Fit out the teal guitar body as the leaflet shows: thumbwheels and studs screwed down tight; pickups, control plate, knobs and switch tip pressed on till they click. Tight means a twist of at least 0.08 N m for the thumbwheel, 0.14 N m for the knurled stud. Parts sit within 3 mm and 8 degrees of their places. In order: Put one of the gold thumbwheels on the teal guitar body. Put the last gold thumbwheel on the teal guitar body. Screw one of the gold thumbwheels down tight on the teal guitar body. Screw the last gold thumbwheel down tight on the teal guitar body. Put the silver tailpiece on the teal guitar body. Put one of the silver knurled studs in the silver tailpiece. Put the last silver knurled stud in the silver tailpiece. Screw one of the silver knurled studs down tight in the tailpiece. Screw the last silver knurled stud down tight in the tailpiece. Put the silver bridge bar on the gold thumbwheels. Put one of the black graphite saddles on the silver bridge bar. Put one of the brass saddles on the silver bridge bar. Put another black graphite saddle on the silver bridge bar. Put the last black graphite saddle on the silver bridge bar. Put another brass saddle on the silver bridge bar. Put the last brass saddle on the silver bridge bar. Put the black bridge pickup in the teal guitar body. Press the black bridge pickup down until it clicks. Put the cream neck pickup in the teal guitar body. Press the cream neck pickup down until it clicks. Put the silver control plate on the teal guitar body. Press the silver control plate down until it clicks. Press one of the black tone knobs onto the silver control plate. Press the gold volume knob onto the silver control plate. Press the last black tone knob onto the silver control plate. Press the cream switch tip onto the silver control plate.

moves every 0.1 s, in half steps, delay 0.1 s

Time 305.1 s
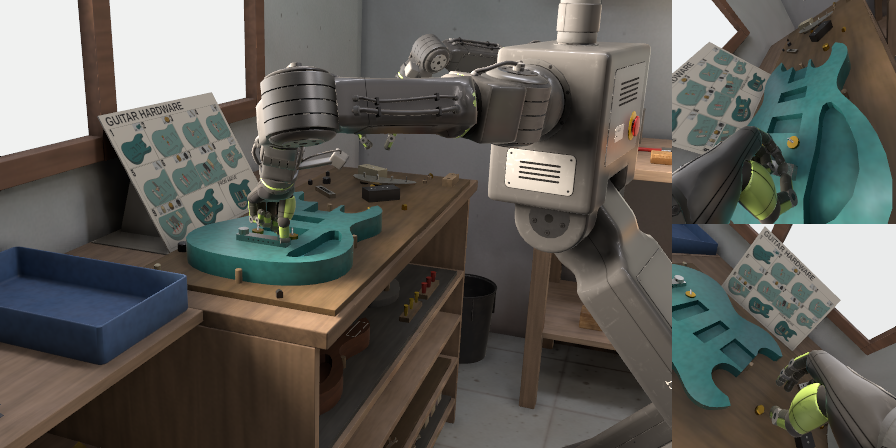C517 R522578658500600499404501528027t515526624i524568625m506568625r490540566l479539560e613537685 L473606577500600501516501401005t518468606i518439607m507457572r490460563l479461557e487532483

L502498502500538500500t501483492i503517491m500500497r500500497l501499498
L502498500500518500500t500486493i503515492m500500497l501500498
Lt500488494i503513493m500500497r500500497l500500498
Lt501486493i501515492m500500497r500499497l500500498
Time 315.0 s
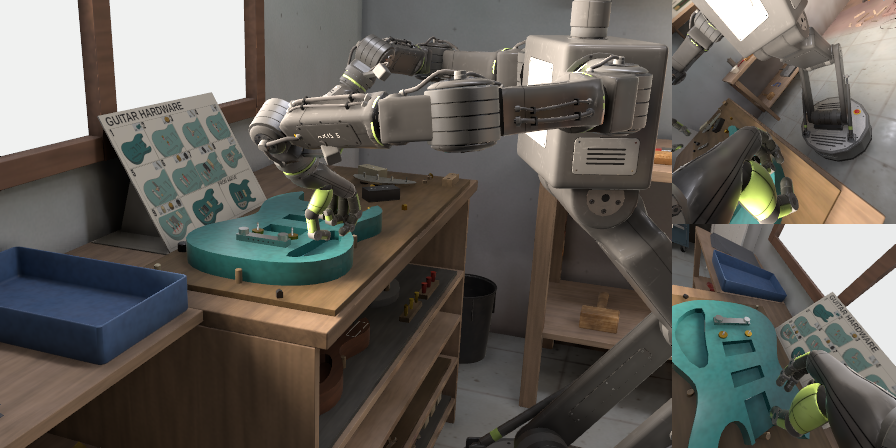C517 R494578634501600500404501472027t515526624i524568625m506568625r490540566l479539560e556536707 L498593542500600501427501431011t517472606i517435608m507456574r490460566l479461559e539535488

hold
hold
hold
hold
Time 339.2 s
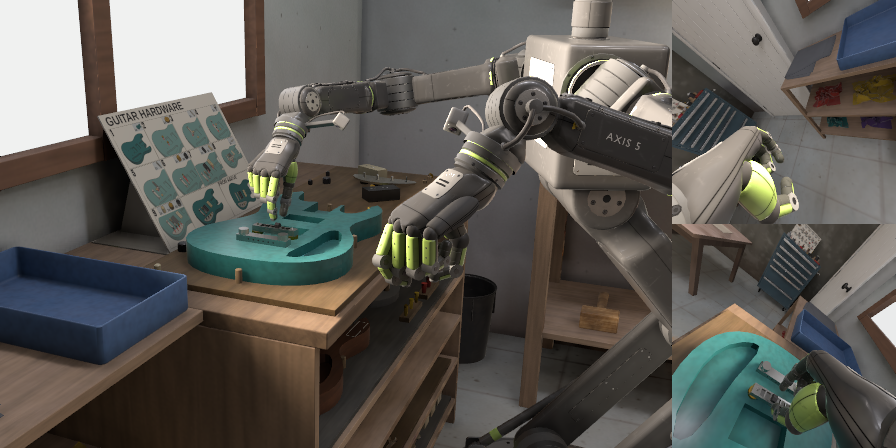C517 R474596594499600495460495409009t515530624i515564626m507543570r490541563l478540555e533550677 L521575446499600500593501538011t517472606i517435608m507456574r490460566l479461559e617549458

R578480599502464500500m499500502r500500502l500500502e551496589
R585494608502462500500m500500502r500500502e559494590
R585498608502460500500m500500502r500500502l500500502
R587500608502460498500r500499501
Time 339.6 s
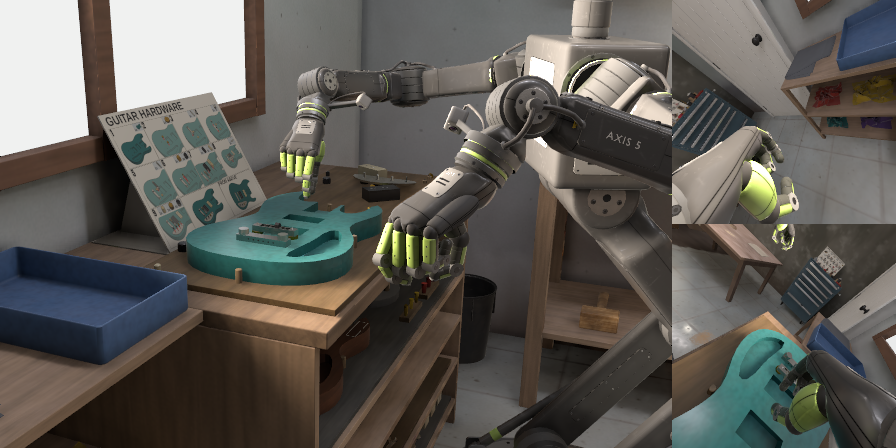C517 R490592615498600497484496401009t515530624i515564626m506543573r490541565l478539557e546549696 L521575446499600500593501538011t517472606i517435608m507456574r490460566l479461559e617549458

R587500608502460498500r500499501l501500502
R587500608502458498500
R587498608502458498500
R585498608502460498500
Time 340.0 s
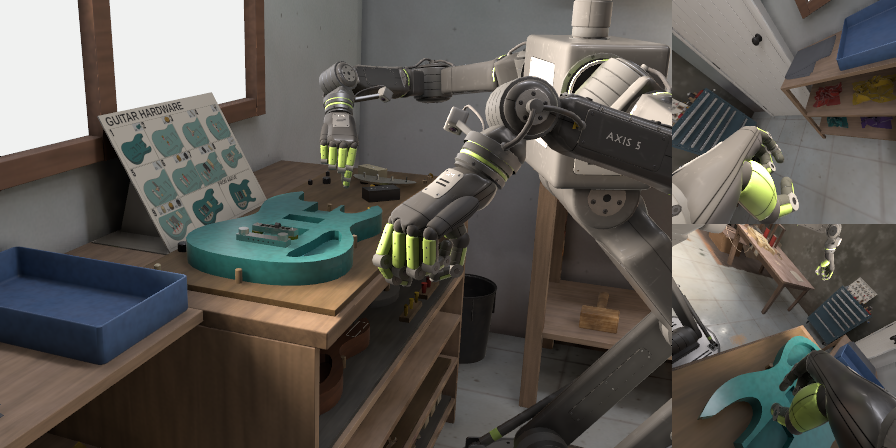C517 R509592638499600498514498401009t515530624i515564626m506544574r490540566l479539559e562548710 L521575446499600500593501538011t517472606i517435608m507456574r490460566l479461559e617549458

R585500608503460496500
R587502608503460496500
R585508608502460498500
R578522599502462498500
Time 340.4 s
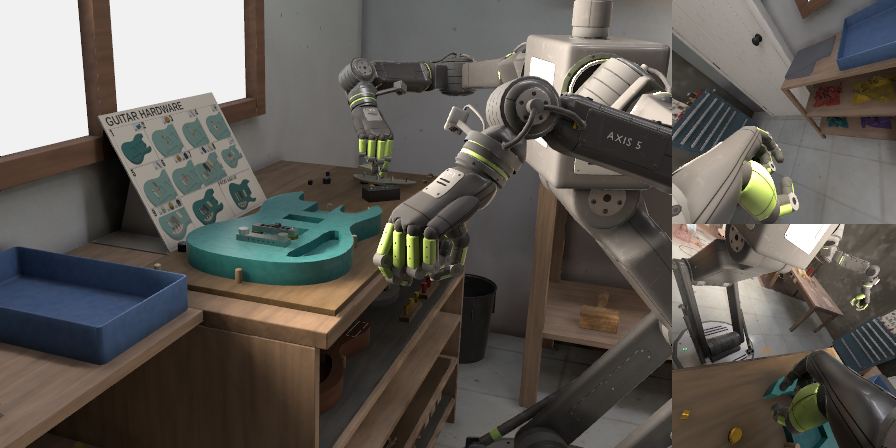C517 R527592661500600499542499409009t515530624i515564626m506544574r490540566l479539560e579544719 L522575446499600500593501538011t517472606i517435608m507456574r490460566l479461559e617549458

R567538586502466498500
R547548561500478498500
R526548534500488498500
R510536513502494498500
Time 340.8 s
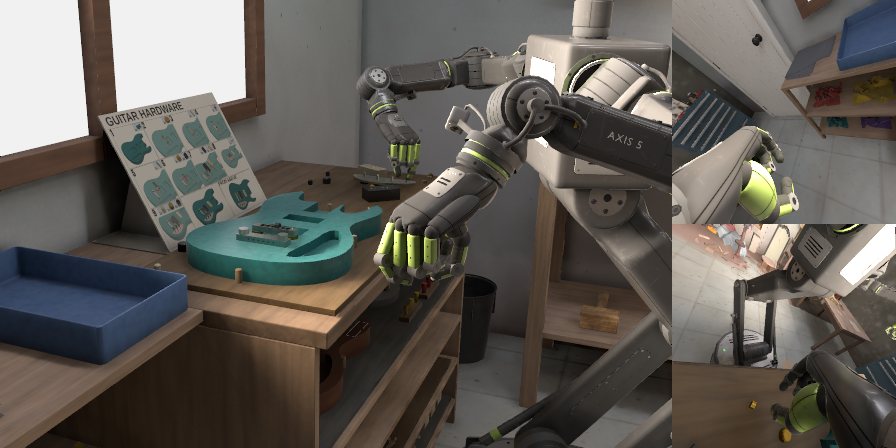C517 R540600676500600499559499419009t515530624i515564626m506544574r490540566l479539560e588542722 L522575446499600500593501538011t517472606i517435608m507456574r490460566l479461559e617549458

R503524504
hold
R500502502
hold
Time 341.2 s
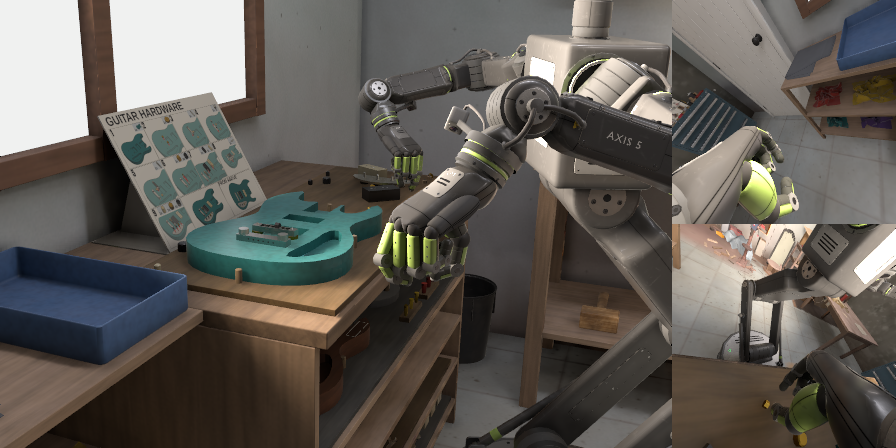C517 R540605677501600500561500421009t515530624i515564626m506544574r490540566l479539560e588543721 L522575446499600500593501538011t517472606i517435608m507456574r490460566l479461559e617549458

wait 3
R498500500
hold
hold
R500500500
hold
hold
R500526500500502500500
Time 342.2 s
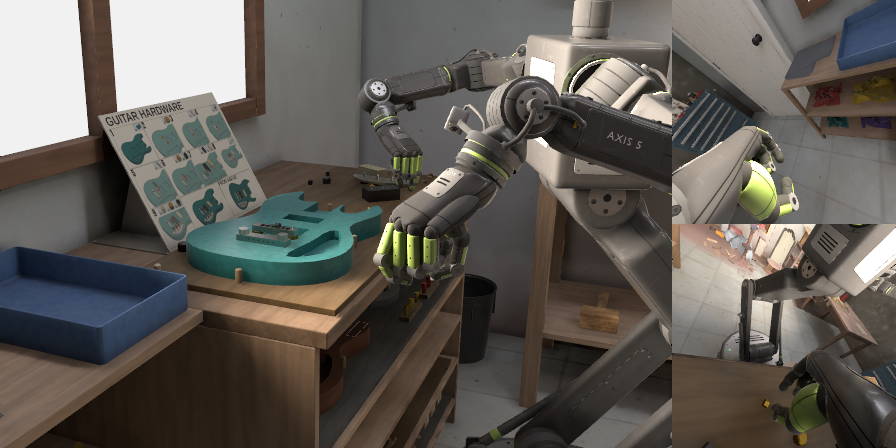C517 R540605677501600500561500421009t515530624i515564626m506544574r490540566l479539560e588543721 L522575446499600500593501538011t517472606i517435608m507456574r490460566l479461559e617549458

R498550500500504500500e490508497
R500548500e490508497
R498530500500502500500e496502499
R500522500e498502500
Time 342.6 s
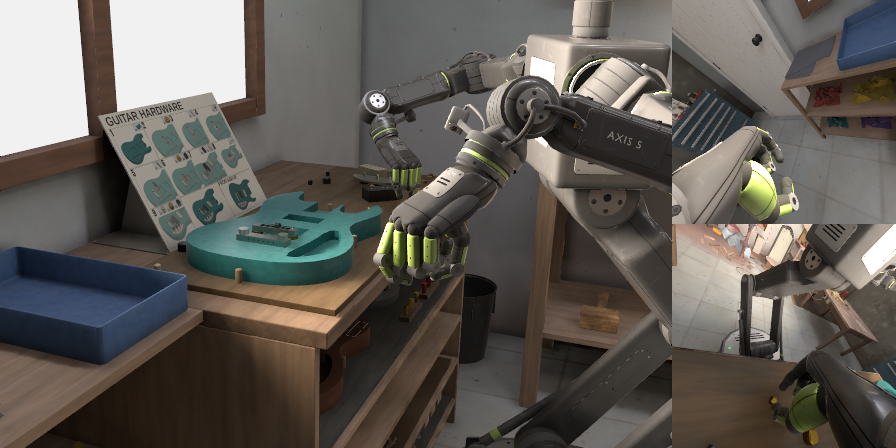C517 R540614677501600500559500419009t515530624i515564626m506544574r490540566l479539560e586544721 L522575446499600500593501538011t517472606i517435608m507456574r490460566l479461559e617549458

R500516500e500504500
R502514500
R500508502
R500504502
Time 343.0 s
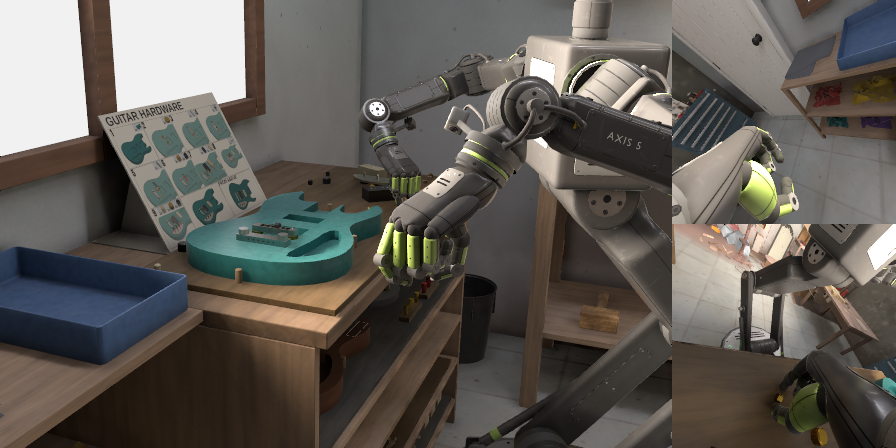C517 R540617677501600500559499419009t515530624i515564625m506544574r490540566l479539560e586545721 L522575446499600500593501538011t517472606i517435608m507456574r490460566l479461559e617550458

hold
hold
R500500502
hold
R500498502
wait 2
Rt500504500i501495500
hold
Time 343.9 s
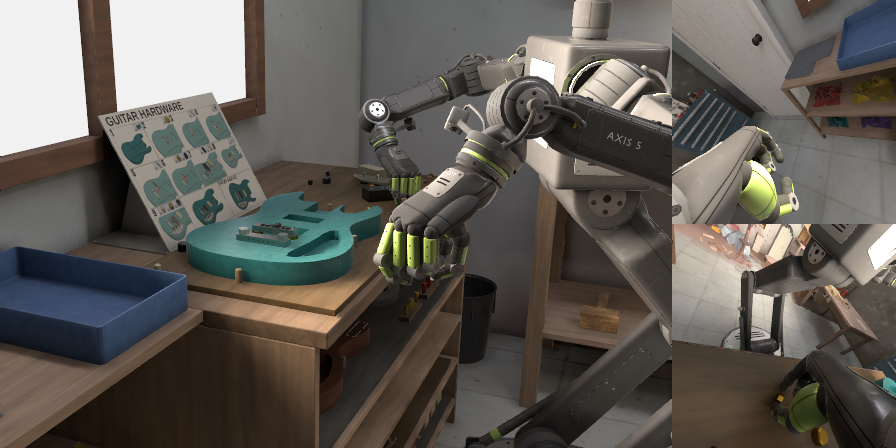C517 R540617677501600500559500419009t515530624i515564625m506544574r490540566l479539560e586545721 L522575446499600500593501538011t517472606i517435608m507456574r490460566l479461559e617550458

Ri501495500
R500500502t500504500i500495500
Ri500495500
Rt500503500i500494500
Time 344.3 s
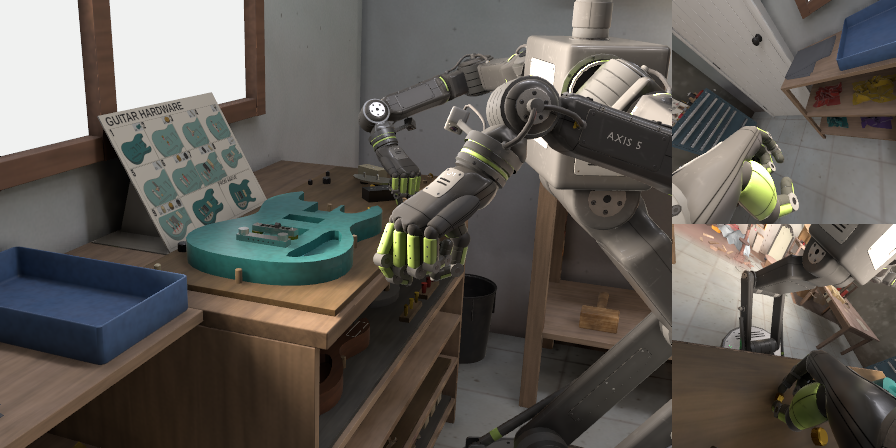C517 R540617677501600500559500419002t515534624i516559626m506544574r490540566l479539560e586545721 L522575446499600500593501538011t517472606i517435608m507456574r490460566l479461559e617550458

Ri500496499
Rt500507498i501492497m500500498r500500498l500500499
Rt501512496i502488495m500500497r500500497l500500497
Rt501513495
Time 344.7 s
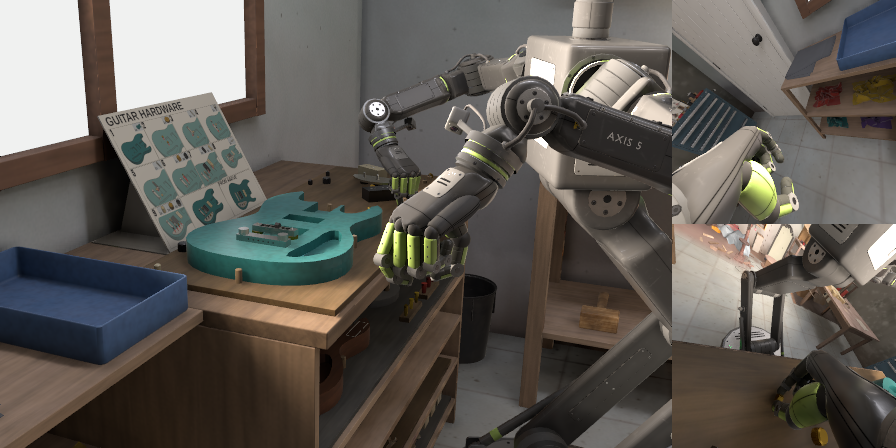C517 R540617677501600500559500419000t515535624i516556626m506544573r490540565l479539559e586545721 L522575446499600500593501538011t517472606i517435608m507456574r490460566l479461559e617550458

Rt501514495i502487495m500500497r500500497
Rm500500497r500500497l501501498
Rm500500497l501501498
Rt502513496m500500497r500500497l501501498
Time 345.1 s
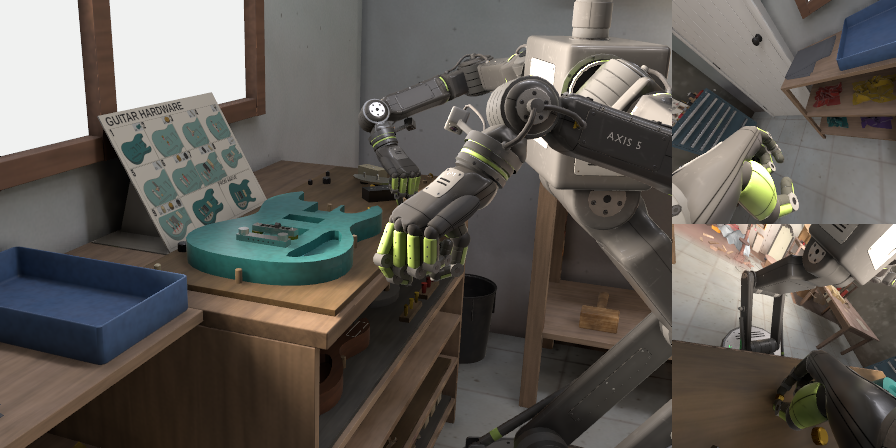C517 R540617677501600500559500419000t515536624i516556626m506544569r490540562l479540556e586545721 L522575446499600500593501538011t517472606i517435608m507456574r490460566l479461559e617550458

Rm500500497r500500497l500500498
R500498500
R500494500m500500497r500501497l500500498
R500486500
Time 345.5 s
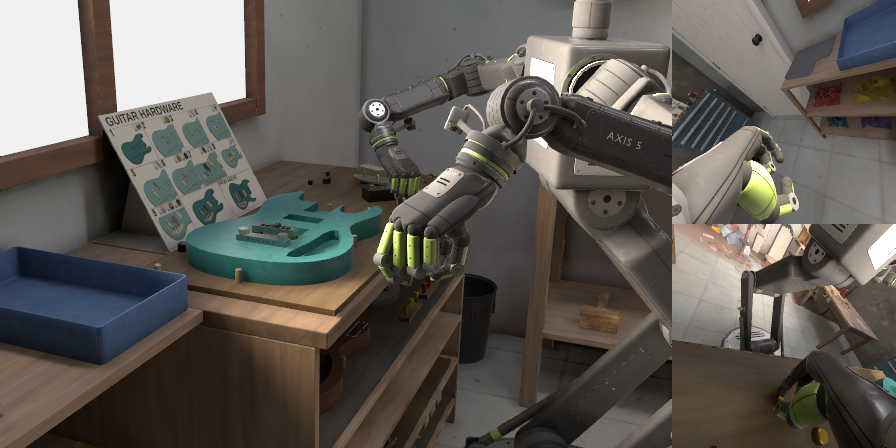C517 R540616677501600500559500419000t515536624i516556626m506544566r491540558l479540553e586545721 L522575446499600500593501538011t517472606i517435608m507456574r490460566l479461559e617550458

R500474500
R500464502m500501498r499501499l500501499
R500446500
R499432496
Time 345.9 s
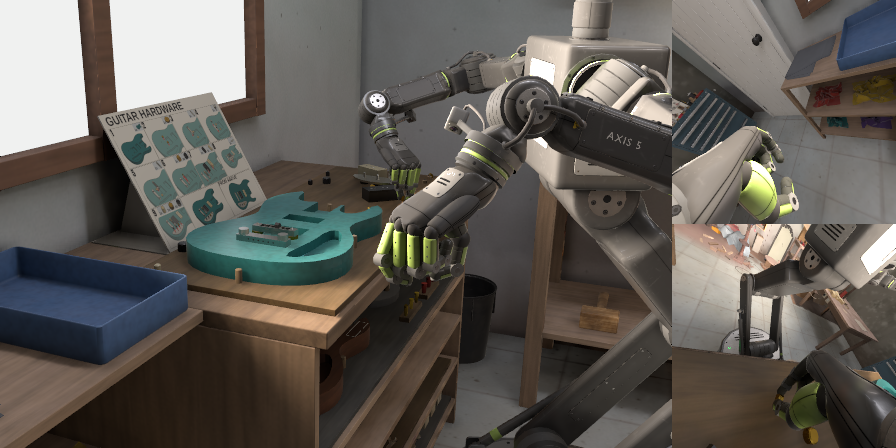C517 R540609677501600500559500419000t515536624i516556626m506545563r490541557l478541552e587543721 L522575446499600500593501538011t517472606i517435608m507456574r490460566l479461559e617550458

R484424484498506500500r500502499l500501499
R468428466498514500500
R444446438500524500500
R426466418500532500500
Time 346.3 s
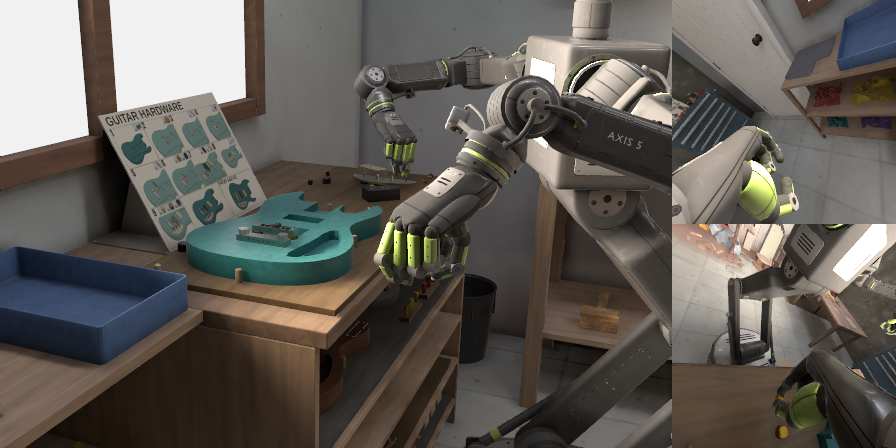C517 R533594669501600500550500414000t515536624i516556626m506545563r490543556l478542551e582543720 L522575446499600500593501538011t517472606i517435608m507456574r490460566l479461559e617550458

R414482406498536500500
R412492402498538500500e420514463
R410498401498538502500
R410500401498538502500
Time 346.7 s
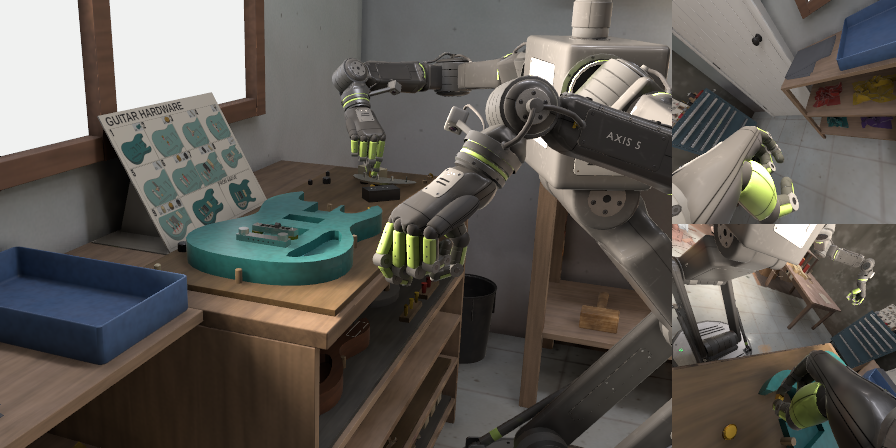C517 R514592648501600499525499403000t515536624i516556626m506545563r490543556l478542551e565546712 L521575446499600500593501538011t517472606i517435608m507456574r490460566l479461559e617549458

R410502401498538502500
R412500402498538502500
R412500402497538504500
R410500401497540504500e434500431
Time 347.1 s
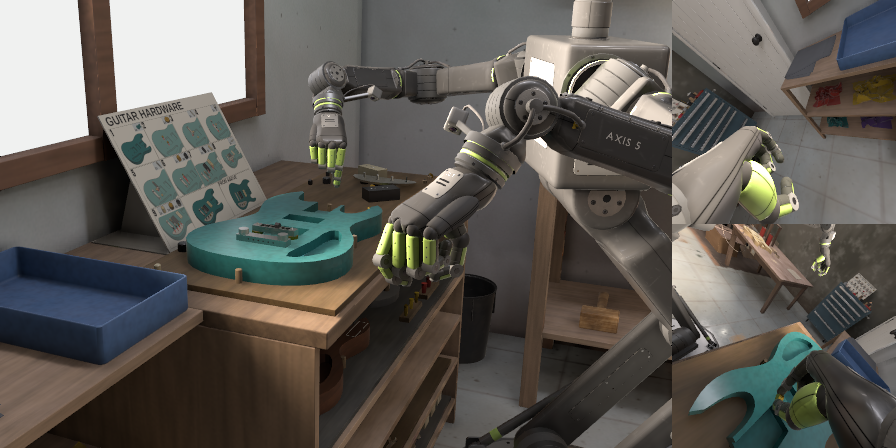C517 R494592627501600498497498400000t515536624i516556626m506545563r490543556l478542551e549549699 L521575446499600500593501538011t517472606i517435608m507456574r490460566l479461559e617549458

R410500401498540502500e435494423
R412500402498538502500
R412506404498538502500
R415512408497536504500
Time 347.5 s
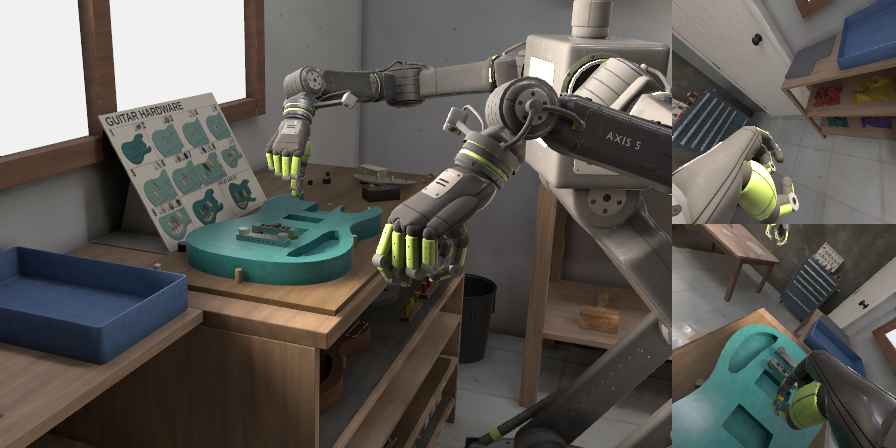C517 R475593605501600496469497405000t515536624i516556626m506545563r490543556l478542551e535548680 L521575446499600500593501538011t517472606i517435608m507456574r490460566l479461559e617549458

R437526429499528504500
R458534454499520504500
R478530481
R494524497500504502500 L501496504500500500500
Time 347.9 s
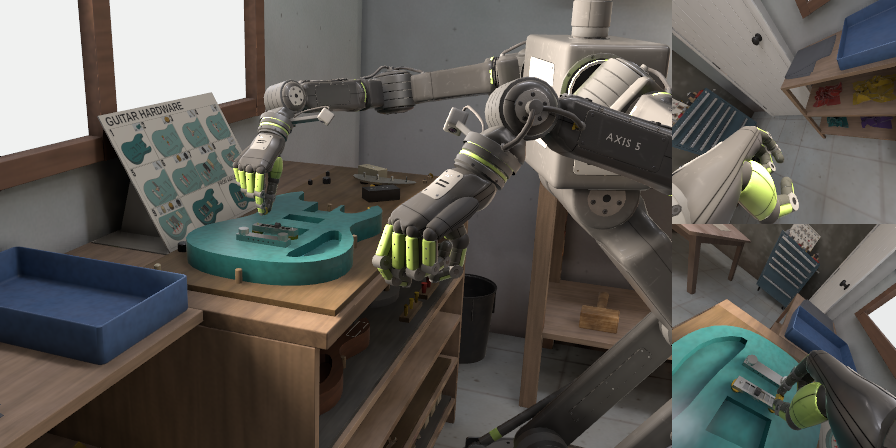C517 R464599593500600496455496411000t515536624i516556626m506545563r490543556l478542551e530550667 L521575446499600500593501538011t517472606i517435608m507456574r490460566l479461559e617549458

L502496502
hold
hold
hold
hold
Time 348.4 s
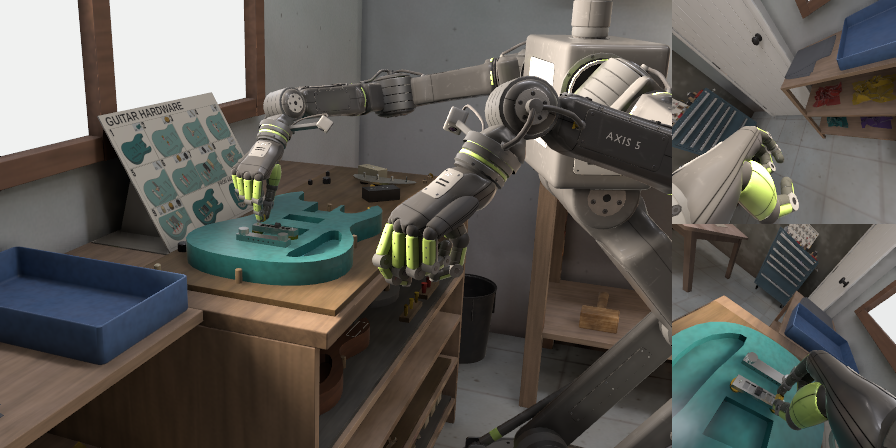C517 R464601594499600496455496411000t515536624i516556626m506545563r490543556l478542551e530551667 L521575446499600501593501538011t517472606i517435608m507456574r490460566l479461559e617549458

R503498504
hold
Rt503513496
hold
hold
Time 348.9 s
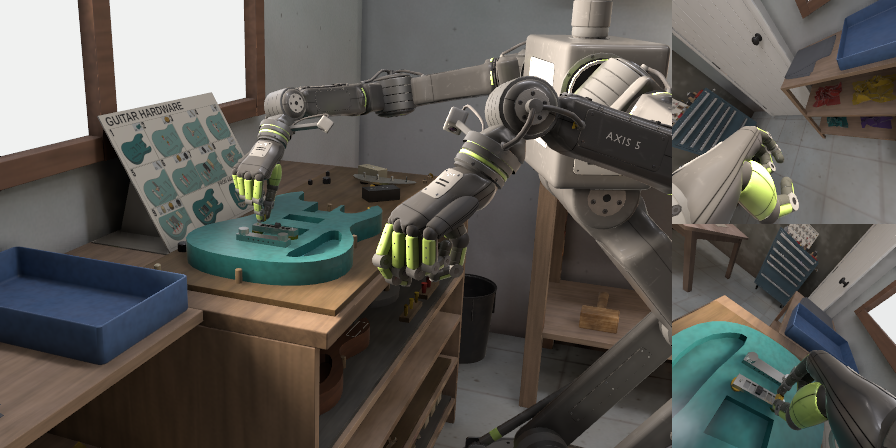C517 R464601594499600496455496411000t515536624i516556626m506545563r490543556l478542551e530551668 L521575446499600500593501538011t517472606i517435608m507456574r490460566l479461559e617549458

R500500502
hold
R500502500
R502504500
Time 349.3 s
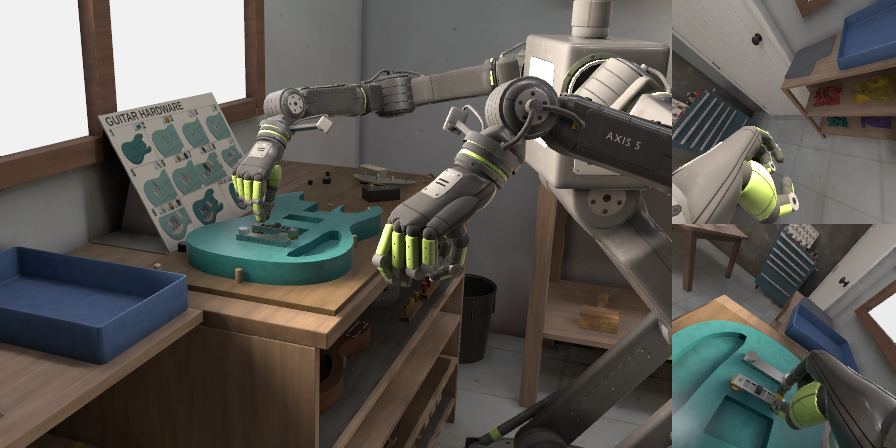C517 R464601594499600496455496411000t516536624i516556626m506545563r490543556l478542551e530552667 L521575446499600500593501538011t517472606i517435608m507456574r490460566l479461559e617549458

R502504502
R502504502
R502504502
hold
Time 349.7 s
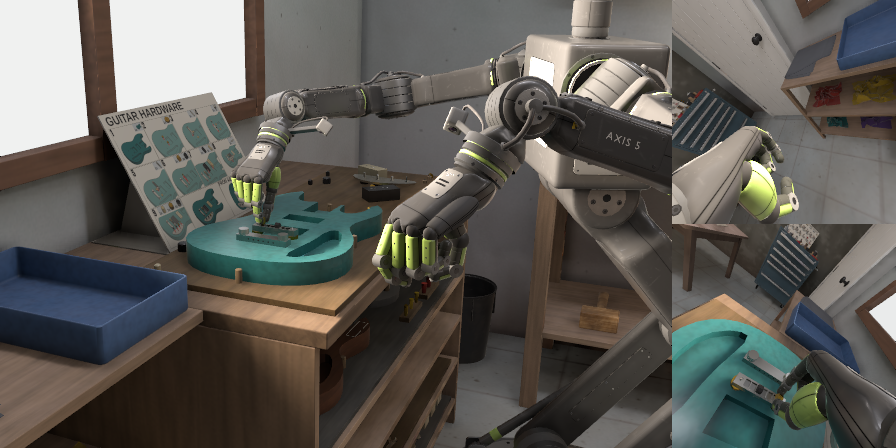C517 R464602594499600496455496411000t516536624i516556626m506545563r490543556l478542551e530552667 L521575446499600500593501538011t517472606i517435608m507456574r490460566l479461559e617549458

R502502502
R502504502
hold
hold
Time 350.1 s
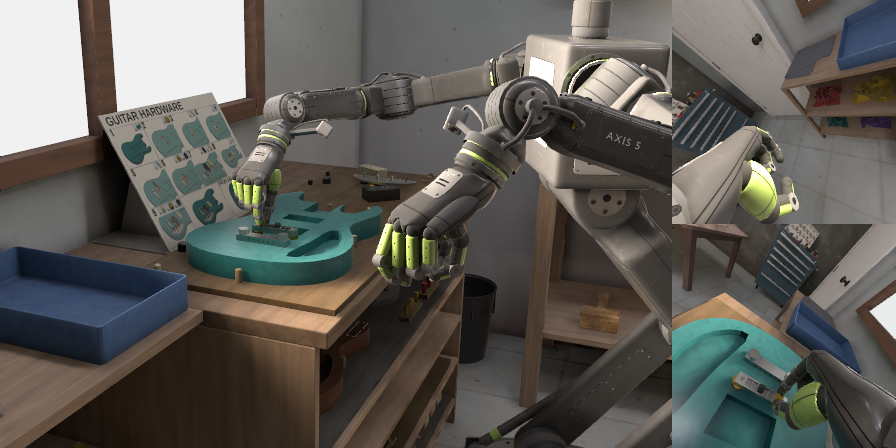C517 R464603594499600496455496411000t516536624i516556625m506545563r490543556l478542551e530553667 L521575446499600500593501538011t517472606i517435608m507456574r490460566l479461559e617549458

Rt501510497i502491497
R502498502t500503499i500497499
Rt500499500i500501500
Rt500497500i499503500
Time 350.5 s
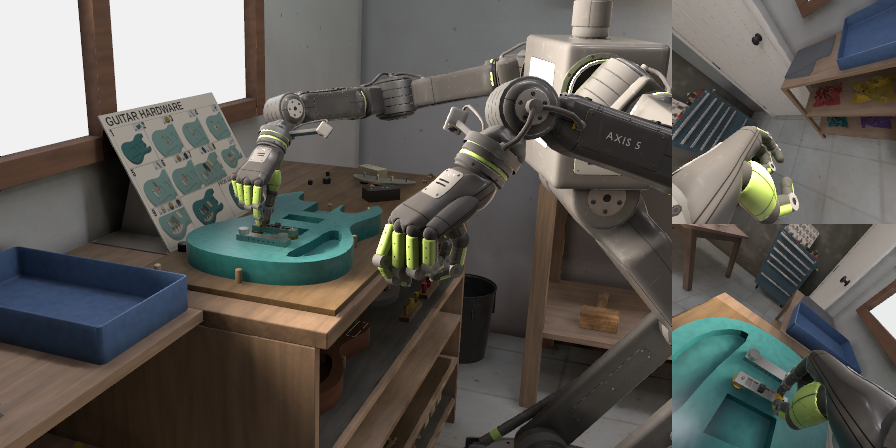C517 R464603594499600496455496411001t516535624i516557626m506545563r490543556l478542551e530553667 L521575446499600500593501538011t517472606i517435608m507456574r490460566l479461559e617549458

Rt500495500i499505500
hold
Ri499504500m500500501
R502494500i500504500m500501503r500499502l500500503
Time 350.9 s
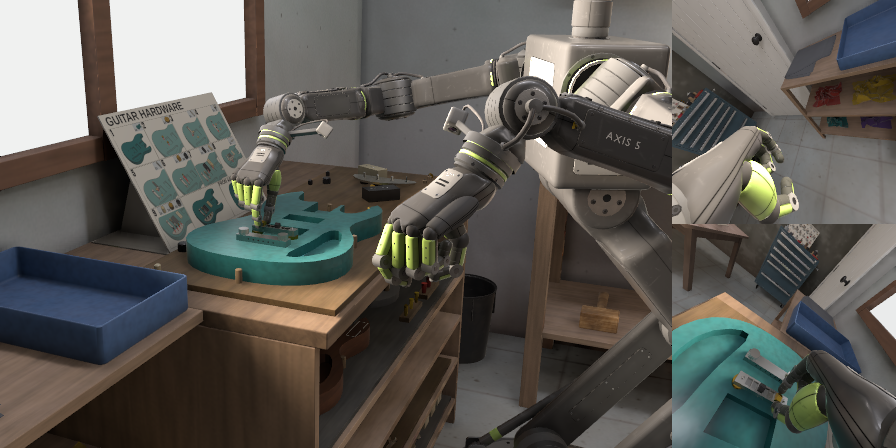C517 R464603594499600496455496411008t516530624i515561626m506545563r490543556l478542551e530553667 L521575446499600500593501538011t517472606i517435608m507456574r490460566l479461559e617549458

R502480500m500499506r500498506l501498505e496486499
R503466506m500497506r500498504l501497506e497478508
R507454535500506500500m500498506r500497504l500499503e506476533
R513452568500514498500t499499500m500501503r500499505l500500502e518476561
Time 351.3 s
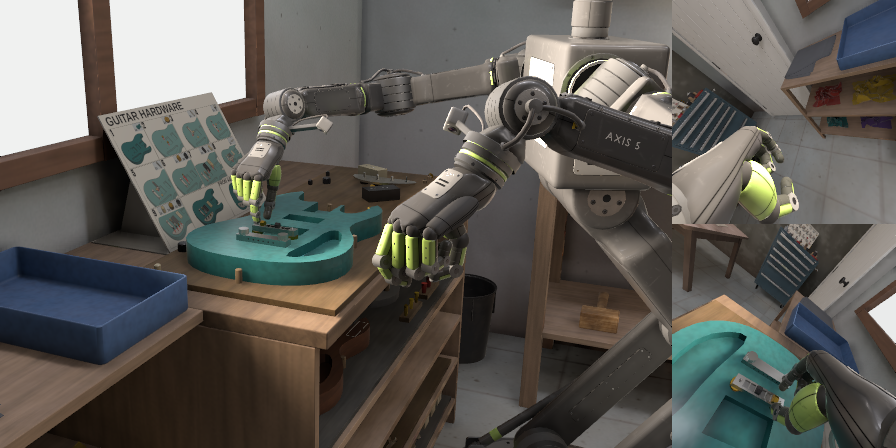C517 R464599595499600496455496411009t516530624i515565626m507543569r490541561l479540556e531549671 L521575446499600501593501538011t517472606i517435608m507456574r490460566l479461559e617549458

R519464603500522498500m500501504l500500502e535480587
R522482626500526498500m500500502e551490600
R525492634500528498500m500500502e562492599
R525496634500528498500m500500501r500500501l500500501e565490589
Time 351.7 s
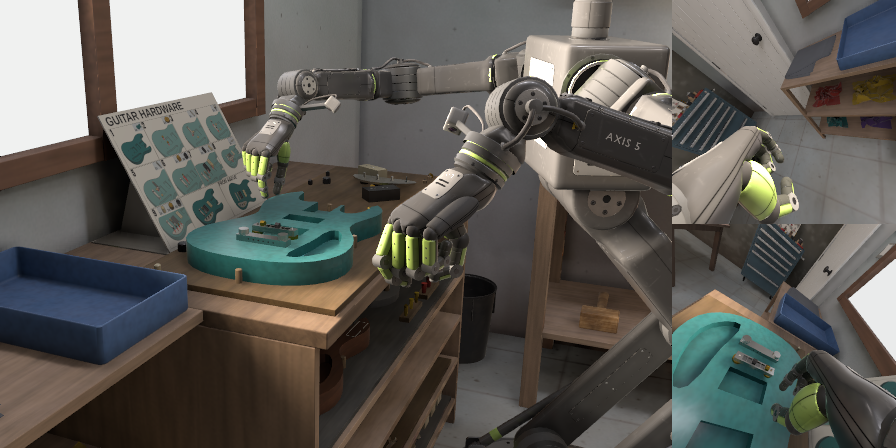C517 R468593618499600496440497420010t515529624i515565626m507544573r490540565l478540558e541546691 L521575446499600501593501538011t517472606i517435608m507456574r490460566l479461559e617549458

R523500634500528498500e568494580
R523500634500528498500e571494572
R523498634500528498500l501499501e572492564
R525498634500528498500e569486556
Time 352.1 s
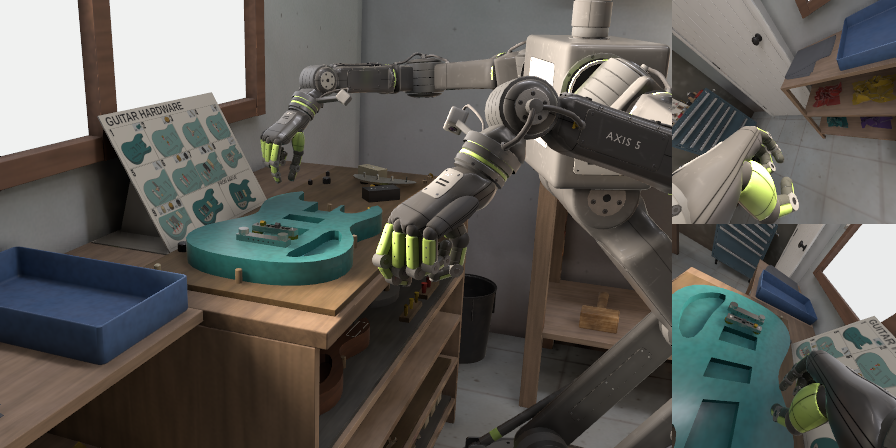C517 R473593647499600497424497435010t515529624i515565626m507544574r490540566l478540559e556544707 L521575446499600501593501538011t517472606i517435608m507456574r490460566l479461559e617549458

R524498636500530498500
R524498636500530498500
R525498634500528498500
R523498634502528498500
